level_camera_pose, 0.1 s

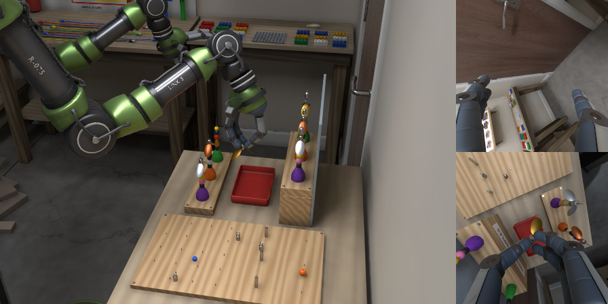R 33 650 1073, -6 100 3, -88 -7 47, 1, tips 0 -9 146, 12 11 147, -12 6 146. L -81 600 1487, 76 56 33, -52 83 -22, 126, tips 0 75 145, 12 -74 147, -12 -74 147. Base. Camera 826, -1 53 85, 100 1 0
R508662518494600503412493547001t500500500i500500500m500500500 L480650622576556533448583478126t500500500i500500500m500500500 B500500500

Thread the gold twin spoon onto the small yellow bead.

R505660528493600502405493530000t500503499i500496499
